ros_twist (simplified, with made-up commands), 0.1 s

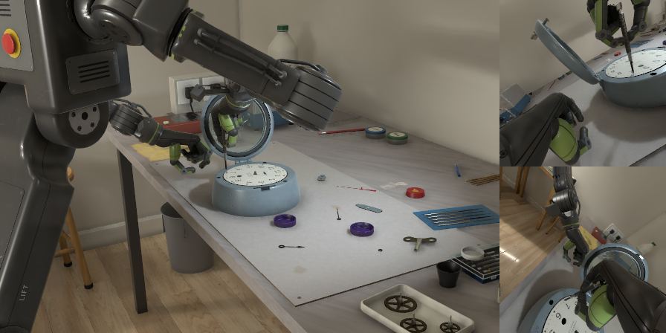R 403 -89 126, 8 5 -100, 46 88 9, 0, tips 17 35 106, 19 52 108, 7 45 63, -10 43 56, -22 41 51. L 449 45 25, 16 -34 -93, -83 47 -31, 3, tips 17 -34 107, 18 -60 107, 6 -43 74, -10 -40 66, -21 -39 59. Base. Camera -638 -989 554, 74 59 -33, 61 -79 -4

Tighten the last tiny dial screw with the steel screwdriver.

right_twist: {linear: {x: 0.000, y: 0.000, z: 0.000}, angular: {x: 0.02, y: 0.03, z: 1.43}}
right_gripper: {position: 0.000}
right_thumb: {thumb_x: 0.000, thumb_y: 0.000, thumb_z: 0.000}
right_index: {index_x: 0.000, index_y: 0.000, index_z: 0.000}
right_middle: {middle_x: 0.000, middle_y: 0.000, middle_z: 0.000}
right_ring: {ring_x: 0.000, ring_y: 0.000, ring_z: 0.000}
right_little: {little_x: 0.000, little_y: 0.000, little_z: 0.000}
left_twist: {linear: {x: 0.000, y: 0.000, z: 0.000}, angular: {x: 0.00, y: 0.00, z: 0.00}}
left_gripper: {position: 0.003}
left_thumb: {thumb_x: 0.000, thumb_y: 0.000, thumb_z: 0.000}
left_index: {index_x: 0.000, index_y: 0.000, index_z: 0.000}
left_middle: {middle_x: 0.000, middle_y: 0.000, middle_z: 0.000}
left_ring: {ring_x: 0.000, ring_y: 0.000, ring_z: 0.000}
left_little: {little_x: 0.000, little_y: 0.000, little_z: 0.000}
cmd_vel: {linear: {x: 0.000, y: 0.000}, angular: {z: 0.00}}
